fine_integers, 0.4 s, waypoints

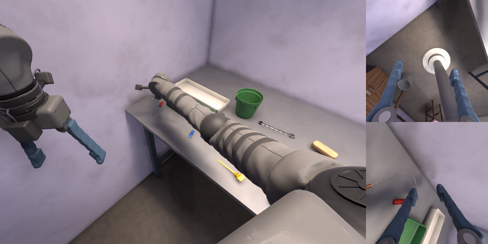R 880 -294 69, 76 -15 -63, 62 -13 77, 52. L 415 82 288, 0 0 -100, -41 -91 0, 124. Camera 92 -39 630, 62 -34 -70, -48 -88 0
87962,-29396,6866,18329,14895,7120,5174,41525,8242,28825,30722,-6563,10,12400

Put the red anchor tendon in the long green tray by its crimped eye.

88849,-31274,4492,18191,15033,7179,5174,41535,8247,28825,30725,-6562,-1,12400
